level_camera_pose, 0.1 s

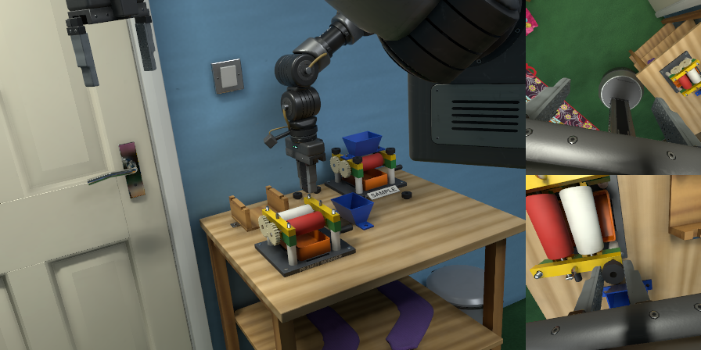R 57 473 1189, 0 100 0, -46 0 89, 28. L -229 93 790, 0 100 0, 53 0 85, 110. Base. Camera 611, -4 34 94, 99 12 0
R514618547500600500454500589028 L443523448500600500553500585110 B500500500

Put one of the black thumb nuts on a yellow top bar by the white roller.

R514619547500600500454500589019
